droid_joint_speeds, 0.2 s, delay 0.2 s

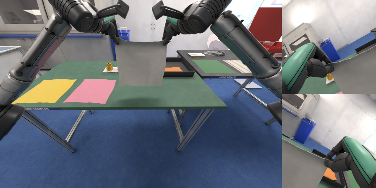R joints 90 38 -51 107 32 -76 55, 655 -102 300, 57 14 -81, 82 0 57, 0, tips 12 39 125, 17 50 125, 6 45 63, -10 43 56, -22 42 51. L joints 86 35 -45 107 29 -78 51, 653 103 304, 57 -14 -81, -82 0 -58, 0, tips 14 -39 125, 17 -51 126, 6 -45 63, -10 -43 56, -22 -42 51. Torso joints 167. Base. Head 0 28. Camera 190 1 396, 75 0 -66, 0 -100 0

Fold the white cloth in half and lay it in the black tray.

[0.01, -0.01, 0.00, 0.01, -0.01, -0.02, 0.00, 1.00, 0.000, 0.000, 0.000, 0.000, 0.000, 0.000, 0.000, 0.000, 0.000, 0.000, 0.000, 0.000, 0.000, 0.000, 0.000, -0.01, 0.01, 0.01, 0.02, 0.01, 0.00, 0.00, 1.00, 0.000, 0.000, 0.000, 0.000, 0.000, 0.000, 0.000, 0.000, 0.000, 0.000, 0.000, 0.000, 0.000, 0.000, 0.000, 0.000, 0.122, -0.101, -0.01, 0.00, 0.00]
